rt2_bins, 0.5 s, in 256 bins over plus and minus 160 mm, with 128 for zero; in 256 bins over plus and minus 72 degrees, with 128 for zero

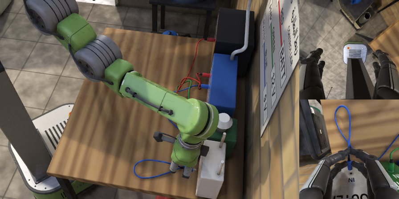R 228 -695 60, -6 7 -100, 76 65 0, 0, tips 19 -3 145, 18 6 147, -18 12 145, -18 -11 146. L 370 117 138, 0 0 -100, 0 -100 0, 126, tips 18 74 147, 18 -74 147, -18 -74 147, -18 74 147. Base. Camera -70 -1006 934, 33 51 -80, 83 -56 -1

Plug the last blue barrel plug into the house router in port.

0 136 121 129 126 127 128 254 128 128 128 128 128 128 128 128 128 128 128 128 128 128 128 128 128 128 0 128 128 128 128 128 128 128 128 128 128 128 128 128 128 128
